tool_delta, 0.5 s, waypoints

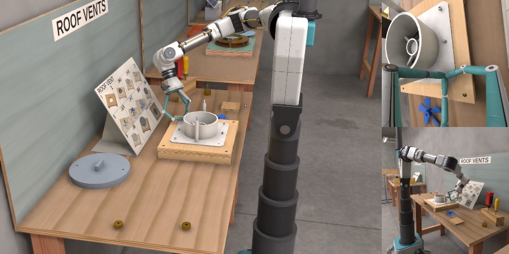R -18 803 1695, 33 86 -39, -53 51 67, 2, tips 0 -9 167, 7 3 167, -6 2 167. Base. Camera 850, 0 43 90, 100 0 0

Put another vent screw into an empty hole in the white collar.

R500514495483500500498t500505497i496498498m504498498 B500500500
